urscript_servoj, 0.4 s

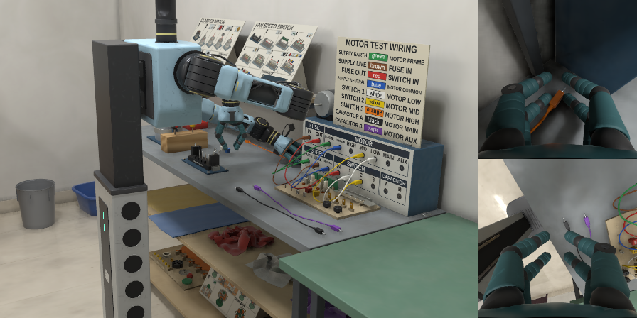R joints 72 12 -87 119 74 -98 126, 280 33 960, 0 0 -100, 93 -36 0, 20, tips 18 -18 131, 19 18 131, -19 18 131, -19 -18 131. L joints 43 27 -52 46 118 -31 10, 673 170 828, 62 -61 -50, -70 -71 0, 13, tips 18 13 132, 19 -15 131, -19 -17 131, -19 17 131. Torso joints 745. Base. Camera -537 -1624 1437, 44 86 -27, 89 -45 1
servoj([1.2541, 0.2130, -1.5211, 2.0740, 1.2923, -1.7033, 2.2013]) # right
rq_move(209) # right
set_thumb([0.018, -0.018, 0.131]) # right
set_index([0.019, 0.018, 0.131]) # right
set_middle([-0.019, 0.018, 0.131]) # right
set_ring([-0.019, -0.018, 0.131]) # right
servoj([0.7525, 0.4649, -0.9161, 0.7956, 2.0546, -0.5375, 0.1794]) # left
rq_move(226) # left
set_thumb([0.018, 0.013, 0.132]) # left
set_index([0.019, -0.015, 0.131]) # left
set_middle([-0.019, -0.017, 0.131]) # left
set_ring([-0.019, 0.017, 0.131]) # left
set_torso([0.745])
set_base([0.000, 0.000, 0.0000])

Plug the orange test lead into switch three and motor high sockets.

servoj([1.2543, 0.2135, -1.5204, 2.0724, 1.2931, -1.7030, 2.1992]) # right
set_index([0.019, 0.019, 0.131]) # right
set_middle([-0.019, 0.019, 0.131]) # right
servoj([0.7535, 0.4605, -0.9152, 0.7875, 2.0553, -0.5399, 0.1755]) # left
rq_move(255) # left
set_thumb([0.018, 0.005, 0.132]) # left
set_index([0.019, -0.007, 0.131]) # left
set_middle([-0.019, -0.009, 0.132]) # left
set_ring([-0.019, 0.008, 0.131]) # left
set_base([0.000, 0.000, -0.0001])
